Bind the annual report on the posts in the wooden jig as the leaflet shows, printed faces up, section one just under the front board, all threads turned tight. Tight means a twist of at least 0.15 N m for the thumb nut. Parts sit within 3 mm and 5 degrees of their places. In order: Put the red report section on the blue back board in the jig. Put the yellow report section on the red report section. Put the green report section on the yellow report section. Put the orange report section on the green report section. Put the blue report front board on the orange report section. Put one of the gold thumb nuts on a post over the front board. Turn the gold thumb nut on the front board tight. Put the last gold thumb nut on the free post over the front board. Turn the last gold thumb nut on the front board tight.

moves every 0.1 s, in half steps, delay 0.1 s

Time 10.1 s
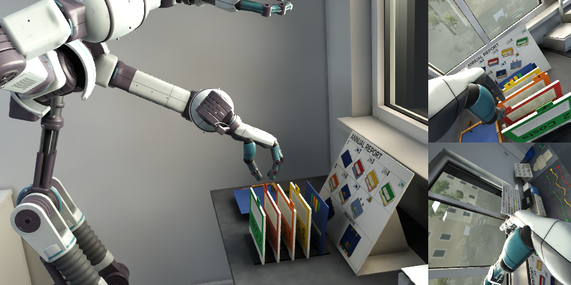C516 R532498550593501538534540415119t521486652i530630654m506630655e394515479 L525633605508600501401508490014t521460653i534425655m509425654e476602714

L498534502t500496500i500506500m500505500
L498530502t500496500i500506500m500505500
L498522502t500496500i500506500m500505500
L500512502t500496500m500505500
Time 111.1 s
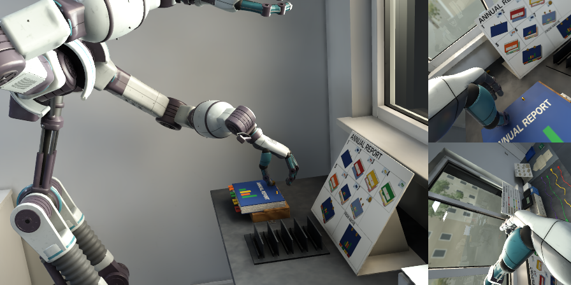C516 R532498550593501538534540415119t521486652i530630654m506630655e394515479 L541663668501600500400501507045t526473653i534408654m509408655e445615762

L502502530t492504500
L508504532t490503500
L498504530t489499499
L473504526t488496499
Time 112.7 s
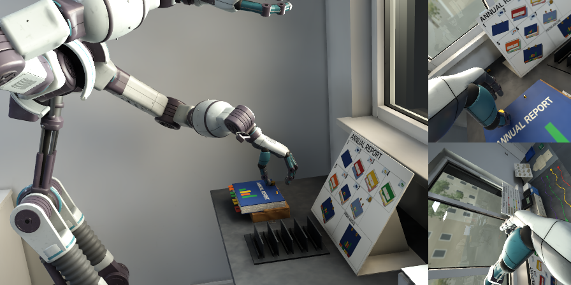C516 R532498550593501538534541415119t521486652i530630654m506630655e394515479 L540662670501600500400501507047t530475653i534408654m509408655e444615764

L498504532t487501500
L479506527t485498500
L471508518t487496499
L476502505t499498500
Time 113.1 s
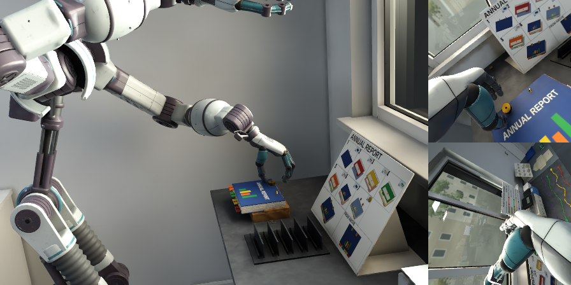C516 R532498551593501538534540415119t521486652i530630654m506630655e394515479 L538663675500600500400500507049t518477653i534408654m509408655e441614768

L488498501t504499500
Lt506500500
hold
hold
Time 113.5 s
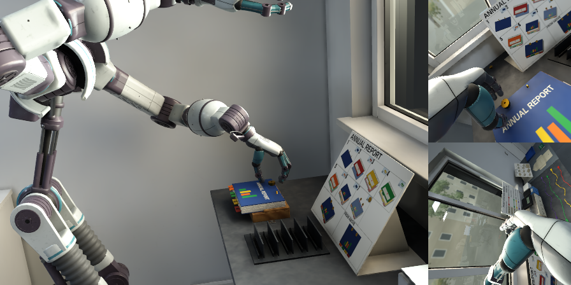C516 R532498550593501538534540415119t521486652i530630654m506630655e394515479 L535663675501600500400501507048t520476653i534408654m509408655e439615770

hold
L498500492500484500500t500497500i500503500m500504499e507506486
L497500484500466500500t500496500i500505500m500506499e512520465
L497502478500446500500t500496500e517538439
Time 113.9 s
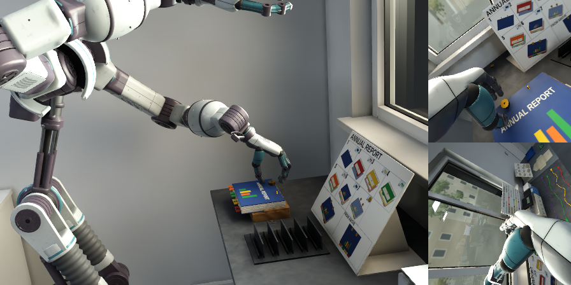C516 R532498551593501538534540415119t521486652i530630654m506630655e394515479 L535663675501600500400501499045t521475653i534409654m509410654e440615769

L497504478500430502500t500496500i500505500m501504500e521548417
L497502484502422500500t500497500i500505500m500504500e523546407
L497500490504424500500t500497500i500505500m500504500e523538407
L496504494504438500500t500496500i500505500m500504500e518530423
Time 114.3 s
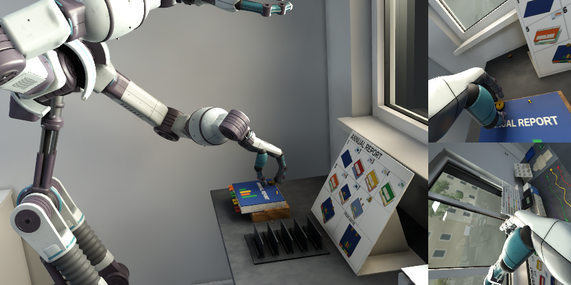C516 R532498550593501537534540415119t521486652i530630654m506630655e394514479 L535663671500600499413500450035t521471653i534416655m509416654e443624753

L498504496502456500500i500505500m500504500
L498504498502476500500t500496500i500505500m500504500
Lt501496500i500502500m500504500
Lt501495500i500499500m500499500
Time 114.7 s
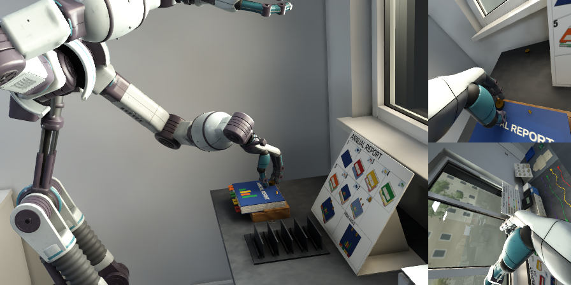C516 R532498550593501538534540415119t521486652i530630654m506630655e394515479 L534663671501600499430500428028t520468653i534420655m509420654e445629741

Lt501495500
L500504500502502500500t501494500
L500504500502506500500t501494500
L502506502502522500500t501494500
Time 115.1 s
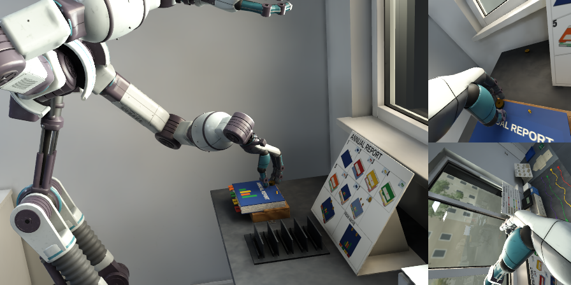C516 R532498550593501538534540415119t521486652i530630654m506630655e394515479 L534663670500600500429500429026t521465654i534419655m509418654e445629741

L500506502500542500500t500494500
L500506504500556500500t500493500e486474569
L500506504500562500500t499494499
L500506504500564498500t498494499
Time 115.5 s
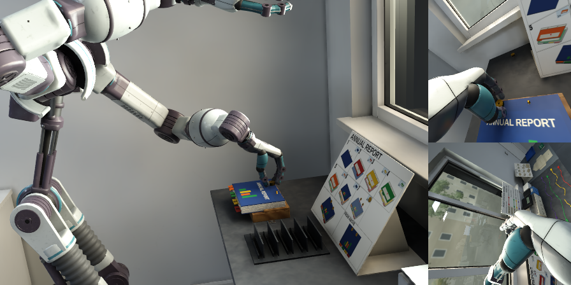C516 R532498550593501538534540415119t521486652i530630654m506630655e394515479 L534663671500600500410500455020t523459654i534419655m509417654e444625750

L498506504500566498500t498495500e482462573
L498506506498566500500t498495498i499504499m500503499
L500506508498562500500t499485494i498510497m500509497
L500506506498550500500t499474488i498515495m499514494
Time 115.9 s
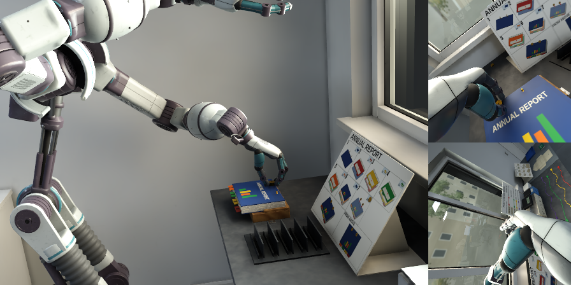C516 R532498550593501538534540415119t521486652i530630654m506630655e394515479 L534663671500600501400500502015t526455653i534421654m509418654e441617764

L502504504498536500500t498472488i498513496m499515494
L504502504498520498500
Lt496474489i499510497
hold
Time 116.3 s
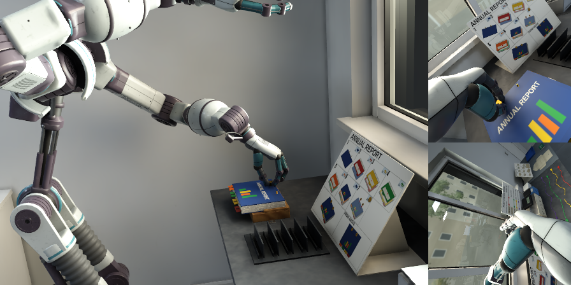C516 R532498550593501538534540415119t521486652i530630654m506630655e394515479 L534664671501600500403501524009t528452652i533426653m508420653e440613771

Lt495474489
Lt496481492i499507498m501510497
L504500504t498493498i499502499m500504499
L504498504t500501500i500499500m499500500
L502496502m499500500
L502496502500498500500i500499500m500499500e506492502
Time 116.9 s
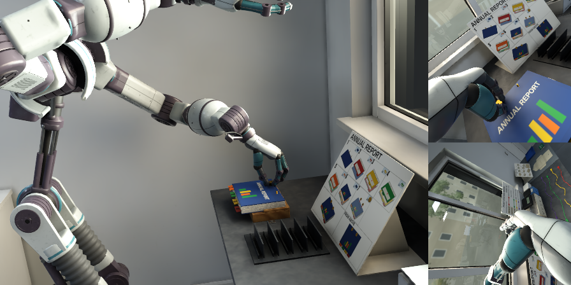C516 R532498550593501538534540415119t521486652i530630654m506630655e394515479 L534664671501600500403501524011t529454653i534425653m507420654e440613771

L502496502500486500500t499500500m501499500
L504496502500470500500t499502499i499497500m500496499
L504498500500454502500t496509499i499492500m500493500
L504500498502440500500t493516500i500487501m501491501
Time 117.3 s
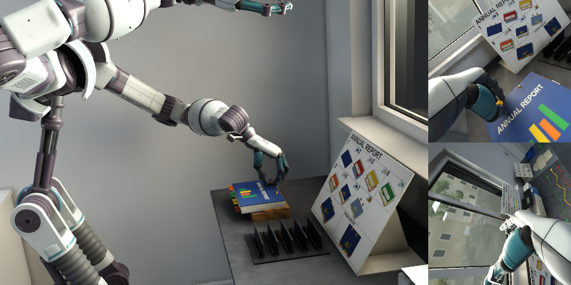C516 R532498551593501538534540415119t521486652i530630654m506630655e394515479 L534663671500600499401501513016t529457653i534423653m508418654e440614769

L502500498502436500500t492516500i500488501e514538437
L500502498502436500500t496508501i500495501m501497501
L502498498502444500500i500501500m501500500
L500502496504458500500m500502500e517518449
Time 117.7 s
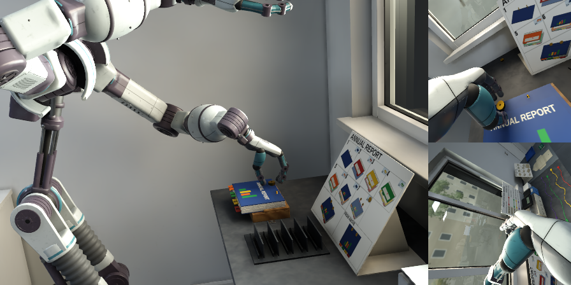C516 R532498550593501538534540415119t521486652i530630654m506630655e394515479 L535663671500600499405500468042t522472653i533410654m509409655e442622757

L500500498504476500500t500499500m500503500
Lm500503500
hold
hold
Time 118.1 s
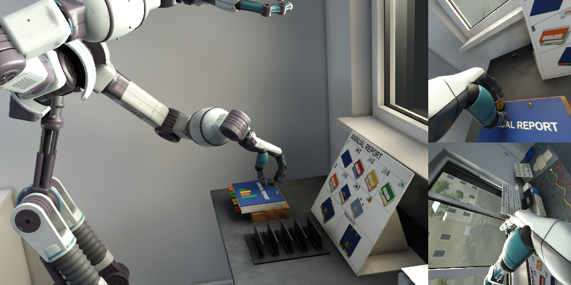C516 R532498550593501538534540415119t521486652i530630654m506630655e394515479 L535663671500600500414500449039t522471653i533413654m509412655e444625750

L500500500500500500500
hold
L500500500500498500500t499499500m500502500
L500502500500486500500t499496500i500504500m500505500
L498504498500472500500m500505500
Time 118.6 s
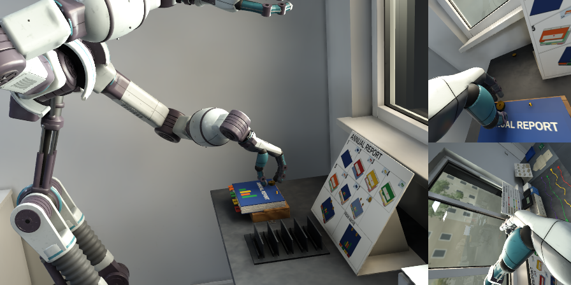C516 R532498550593501538534540415119t521486652i530630654m506630655e394515479 L535663671500600500414500448038t522471653i533413654m509413655e444625750

L498506498500466500500t500496500i500504500m500505500
L500506498502468500500t500496500i500504500m500505500
L500506500502480502500t500496500i500504500m500505500
Lt501496500i500504500m500505500
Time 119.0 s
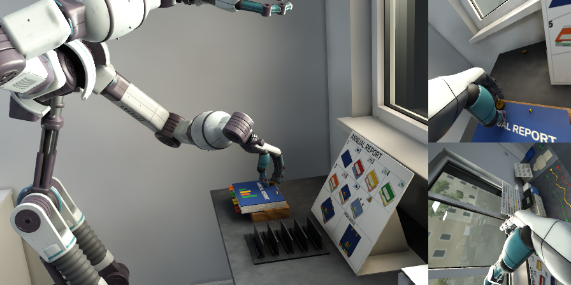C516 R532498550593501538534540415119t521486652i530630654m506630655e394515479 L534663671501600500428500431028t521467653i533417654m509419655e445628742

L500504500500498500500t501496500i500504500m500500499
Lt501495500i500499500m500499499
Lt501495500
L500506500502502500500t501494500i500499500
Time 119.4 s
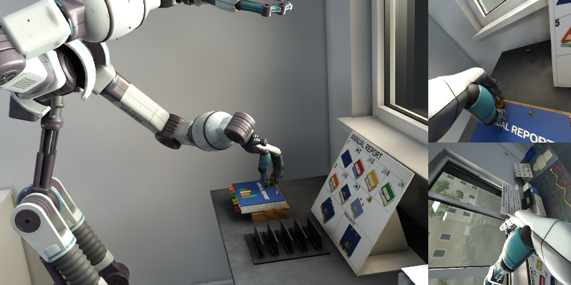C516 R532498551593501538534540415119t521486652i530630654m506630655e394515479 L534663671500600499430500428023t521464653i534420655m509421654e445629741

L500506500502508500500t501493499
L500506502502516500500t500493499e499490524
L502506502500534500500t500493499m500499500
L502506504500552500500t500495500
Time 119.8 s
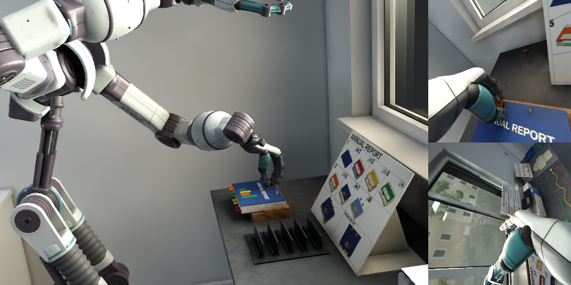C516 R532498550593501538534540415119t521486652i530630654m506630655e394515479 L534663671500600500426500432020t522460653i534419655m509420654e445628743

L498506504500560498500t499500500e482470573
L498506506500562498500t499490496i499506498m500506498
L500506506500564500500t500479492i499512497m499512496
L500506506498562500500t500470487i498515495m499516493
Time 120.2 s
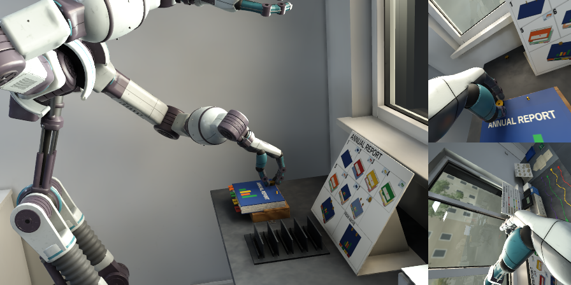C516 R532498550593501538534540415119t521486652i530630654m506630655e394515479 L534663671500600501405500468017t524457653i533421654m509419654e443622756

L500504506498550498500t499472488m499515494
L500502506498536498500t497473489e494474538
L502502504498520500500t495474489
hold
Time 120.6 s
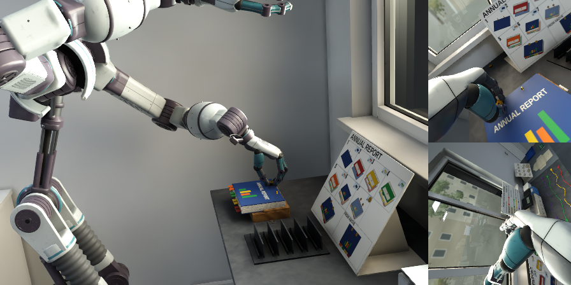C516 R532498550593501538534540415119t521486652i530630654m506630655e394515479 L534664671501600500400501504010t528454652i533424653m507423653e441616767

Lt493475489
L502502504
Lt496481493i499508498m501509497
L502500504t498493498i500503499m500503499
L502496504t500501500i500499500m499500500
L502496502m500499500
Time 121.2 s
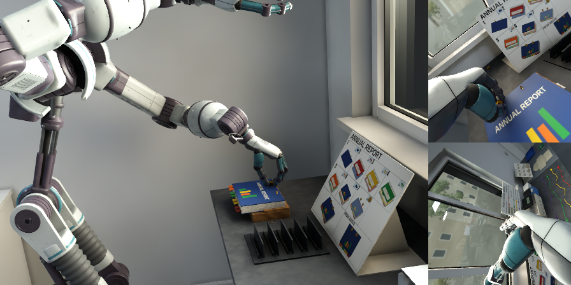C516 R532498550593501538534540415119t521486652i530630654m506630655e394515479 L534664671500600500400500507011t529454652i534424654m508423653e440615768

L502496502502498500500t499500500i499500500
L502494502500486500500t499500500i499500500m500499500
L504494502500470500500t499502500i500497500m500497500
L504498502500454500500t496509500i500492500m500493500
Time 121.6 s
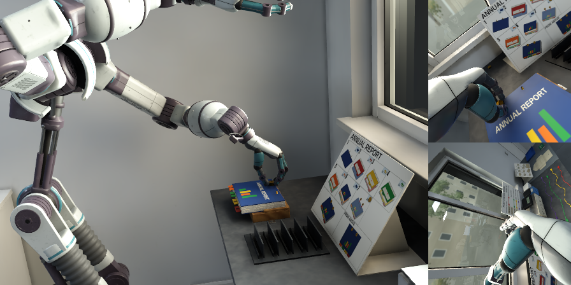C516 R532498550593501538534540415119t521486652i530630654m506630655e394515479 L534663671500600500400500503015t529457653i534422654m507421654e441616767

L504500500502440500500t493515499i500489500m501491500e515532441
L502502498502434500500t491516500i500492501m501493501
L502500496502436500500t495508501i500498501m501497501
L498504496502446502500t499501501m501500501e518524437
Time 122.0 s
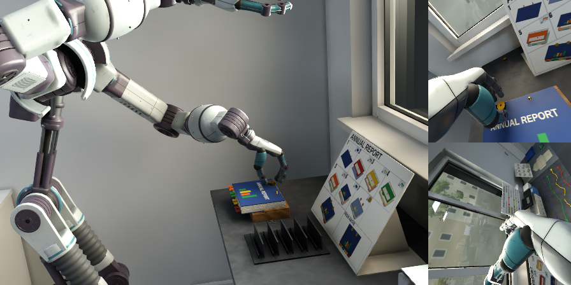C516 R532498551593501538534540415119t521486652i530630654m506630655e394514479 L535662672500600499407500462038t523470652i533412654m508413654e443622756

L500500498504458500500
L500498500504476500500t500498500
hold
L500502500502498500500
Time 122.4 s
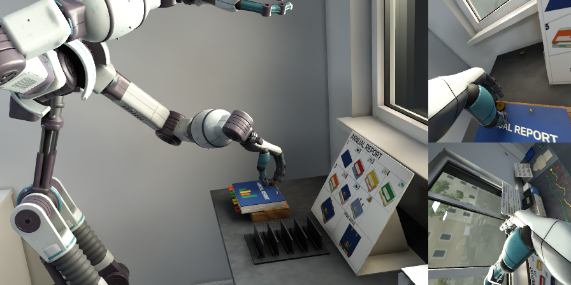C516 R532498550593501538534540415119t521486652i530630654m506630655e394515479 L535663671500600499424500435039t522472653i533413655m509413655e446626745

hold
hold
L500500500
L500500500500498500500t500498500i500503500m500502500
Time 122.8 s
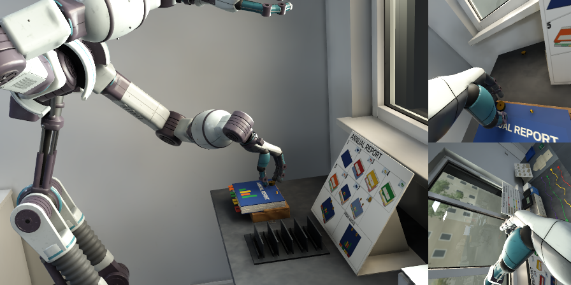C516 R532498550593501538534540415119t521486652i530630654m506630655e394515479 L535663672501600500424501435038t521471653i533413655m509413655e446626745

L500500500500486500500t500495500i500506500m500505500
L500502498500474500500t500495500i500506500m500505500
L500502498500474500500t500495500i500506500m500505500
L500500500500480500500t500496500i500506500m500505500
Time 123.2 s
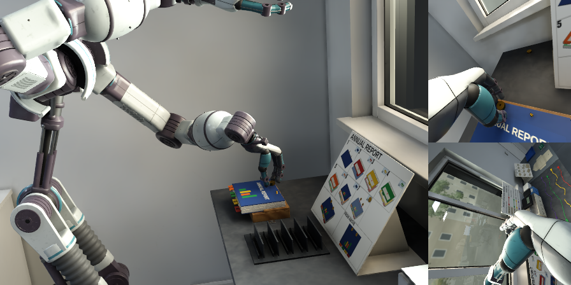C516 R532498551593501538534540415119t521486652i530630654m506630655e394515479 L535663671501600500433500426029t521467653i533418655m509417655e446628741

L500500500500484500500t500496500i500506500m500505500
L500502500502486502500t500496500i500506500m500506500e511498485
L500502498502486502500t500495500i500506500m500506500e520486493
L502500494500486500500t499500500i500501500m500506500e535466508
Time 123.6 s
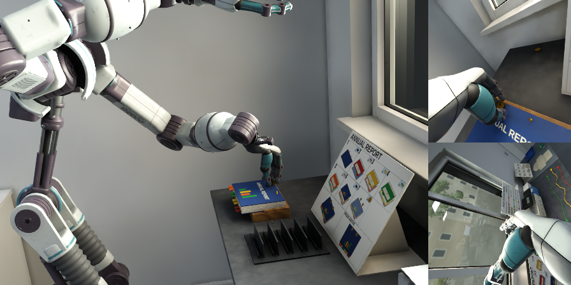C516 R532498550593501538534540415119t521486652i530630654m506630655e394515479 L535663671500600500443500418018t522463653i534424655m509423655e447629737

L501500490498486500500t501494498i499505498m500503498e562424533
L500502498500484500500t502482494i498510496m499509495e574400542
L500502504500484502500t503471489i497516494m499515492e555422525
L498502502498480504500t503469488i497516494m499516493e544440508
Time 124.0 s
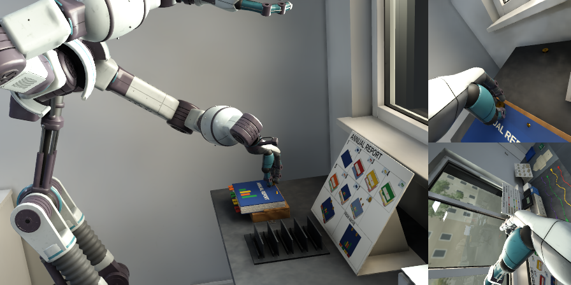C516 R532498551593501537534540415119t521486652i530630654m506630655e394515479 L535663671502600501452501412014t521460653i534427655m509424654e459615742

L498502500498470502500e556424499
L498502500500462502500t504471489i497516494e562412491
L500502500500460502500e555422481
L500502500500464502500e539444478
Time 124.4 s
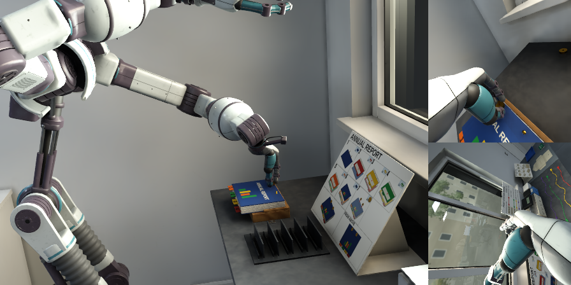C516 R532498550593501537534540415119t521486652i530630654m506630655e394514479 L535663671501600500474501403012t519458652i533428654m508425654e470599742

L498504498500470502500e525466479
L498504498500482502500e517478487
Le512482495
L498504498498504502500t510472490m499516493e508482502
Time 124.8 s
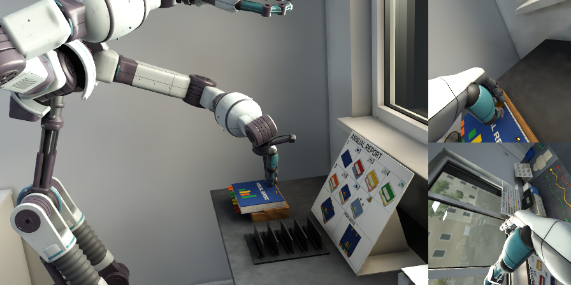C516 R532498550593501538534541415119t521486652i530630654m506630655e394515479 L535664671501600501492501400011t517458652i533429654m508424654e476590738

L498504500498510502500e506478506
L498504500500528502500
L496504498500548500500
L496506500500560500500e494468544
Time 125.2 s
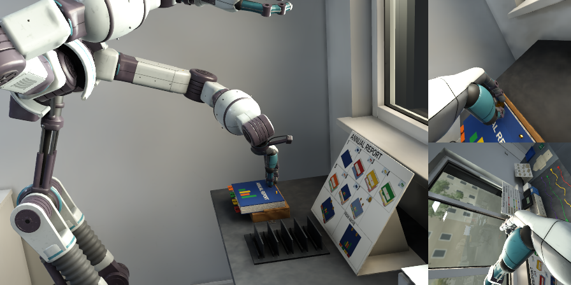C516 R532498550593501538534540415119t521486652i530630654m506630655e394515479 L535663671500600501478501403011t519458652i533428654m508425654e478585740

L498506500498564500500
L498504500498566500500t504471488m500512494
L500504500500566500500e487466553
L500506500500556500500e483482545
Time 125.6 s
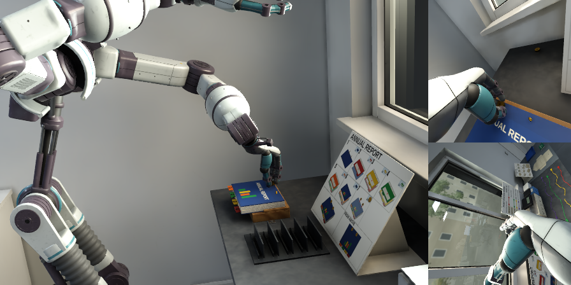C516 R532498551593501538534540415119t521486652i530630654m506630655e394515479 L534663671500600501436501423012t525459652i533426655m507428653e476578750

L500504500498542500500t500471489i497519493
L500504500498524500500
hold
Lt499472489m501511495
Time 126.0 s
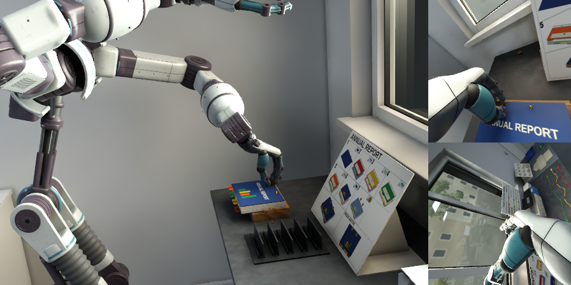C516 R532498550593501538534540415119t521486652i530630654m506630655e394515479 L534663671501600500420501441011t525458652i534426655m507428653e474574757

hold
hold
L500504498500512500500
L502504498500522502500
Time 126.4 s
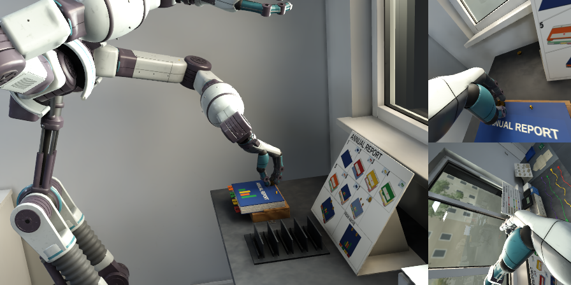C516 R532498550593501538534540415119t521486652i530630654m506630655e394515479 L534663671501600500419501441012t524459652i534426655m509427654e473574758

L500504500500534500500
L500504500500546500500t498471489i497518493m500511495
L500506500500546500500e484480535
L500504500500536500500
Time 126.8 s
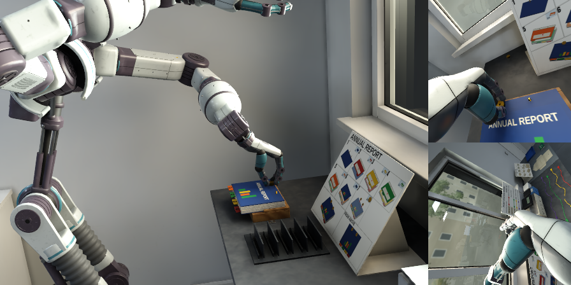C516 R532498550593501538534540415119t521486652i530630654m506630655e394515479 L534663671500600500407500464012t524459652i535426655m509427654e471572763

L500504500500520500500
hold
L500504498500504500500
hold
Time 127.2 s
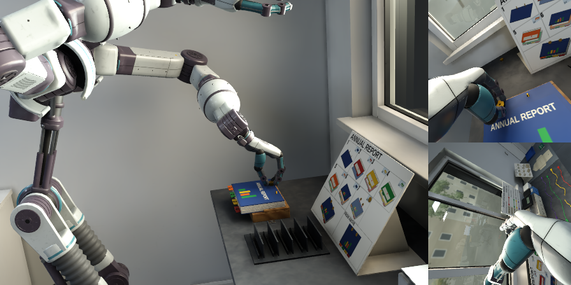C516 R532498550593501538534540415119t521486652i530630654m506630655e394515479 L534663671500600500403500475012t523459653i535427654m509427654e470569766

L500504500500504500500
L500504500500508500500
L500504500500516500500
L500504500500526500500
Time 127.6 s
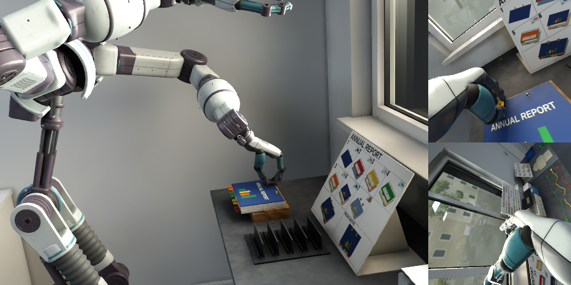C516 R532498550593501538534540415119t521486652i530630654m506630655e394515479 L534663671500600500403500478012t523459653i535427654m509427654e470569767

L500504500500534500500e489484521
L500504500500532498500
L500504500500524498500t497471488m499510495
L500504498500516500500
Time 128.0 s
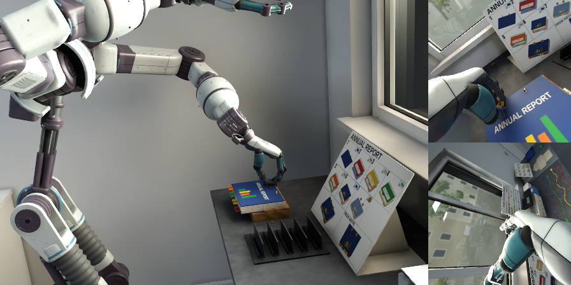C516 R532498550593501538534540415119t521486652i530630654m506630655e394515479 L534663672500600500400500497012t525459653i536426655m509427654e468566770

hold
hold
hold
L500502500t498483494i497511496m500507497
L500500500t500497499i499502499m500501499
